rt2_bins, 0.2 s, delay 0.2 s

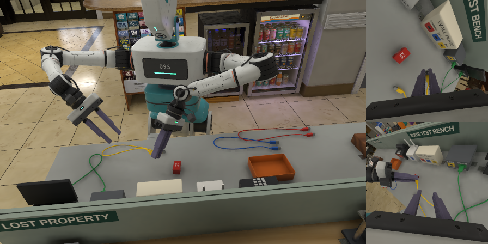R 475 -132 164, 9 65 -75, 51 -68 -53, 39. L 474 29 86, 49 -35 -80, 74 -33 59, 11. Base. Camera 1158 304 762, -79 -18 -59, -19 98 -5

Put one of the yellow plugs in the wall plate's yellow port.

0 132 157 120 128 128 128 178 136 129 132 114 110 107 255 128 128 128
